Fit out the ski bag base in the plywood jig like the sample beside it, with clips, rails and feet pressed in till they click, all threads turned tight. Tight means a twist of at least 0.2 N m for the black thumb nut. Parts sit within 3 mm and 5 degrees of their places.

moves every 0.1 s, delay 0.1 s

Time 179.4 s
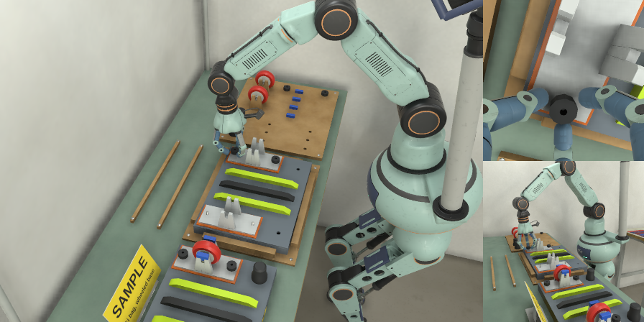C543 R493754539513599495466500406032t500476646i521512647m479512647e554640535

R500499500492443503500
R500499500493442502500
R500500500493443502500
R500500500493448502500
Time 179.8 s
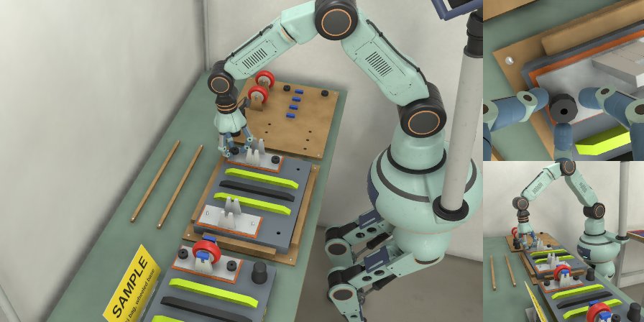C543 R493753539513599495549489414032t500476646i521512647m479512647e554640535

R500500500494457502500
R500500500496471501500
R500500500498488501500
hold
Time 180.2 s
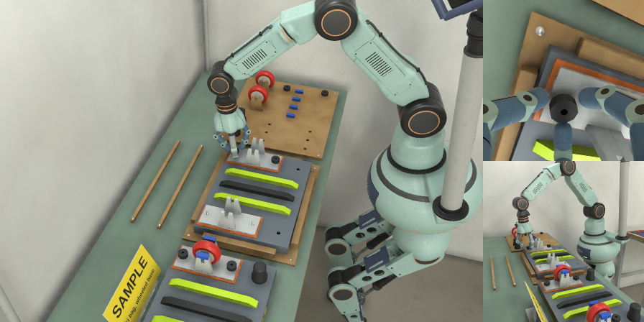C543 R493753539514599495591486461032t500476646i521512647m479512647e554640535

R500500500500500500500
hold
Rt500505500i496497500m505498500
hold
Rt500505500i496498500m505497500
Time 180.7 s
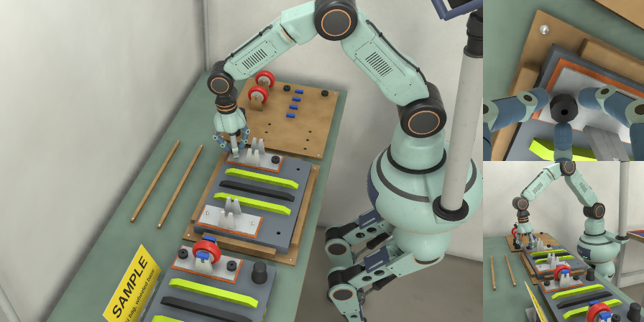C543 R493753539513599495592486464031t500477646i520512647m480511647e554640535

Rt500505500i495498500m505497500
Rt500502500i498499500m501499500
Rt500505497i492495496m508495495
Rt500511494i485491491m516491490
Rt500516492i480488487m521488487
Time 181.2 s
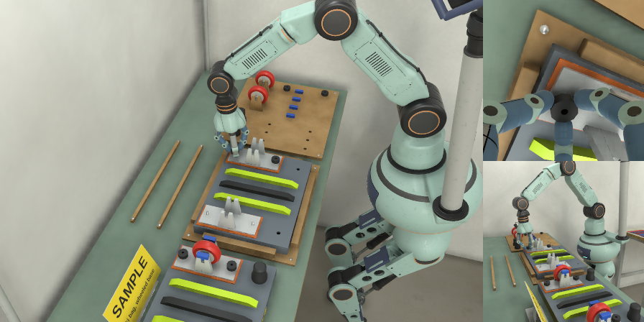C543 R493753539513599495592486464022t500482647i517509647m484510647e554640535

R500500500502509500500
R500499501504525499500t500512495i484491491m517490491
R500499501505540498500t500509496i487492493m513491493
R500500501506551498500
